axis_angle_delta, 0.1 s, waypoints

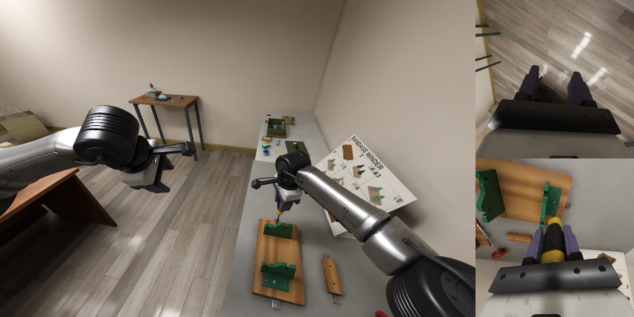R 620 72 193, 0 0 -100, 78 62 0, 31. L 404 352 369, 39 13 -91, -78 -48 -40, 52. Base. Head 29 37. Camera 236 42 653, 70 38 -60, 48 -88 0

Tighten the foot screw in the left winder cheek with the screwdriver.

right position: 0.0 0.0 0.0; rotation: 0.00 0.00 1.00 28.0; gripper: 0.0
left position: 0.0 0.0 0.0; rotation: -0.41 0.02 -0.91 0.3
base: 0.0 0.0 0.0
